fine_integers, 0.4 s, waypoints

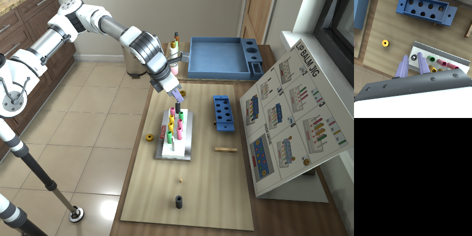R 744 -111 111, 42 3 -91, 7 -100 0, 25. Camera 509 -675 612, 27 66 -70, 92 -40 -3
74419,-11136,11097,-30538,-1038,-6715,2460

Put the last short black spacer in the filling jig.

73135,-14588,19513,-30758,376,-6774,3760
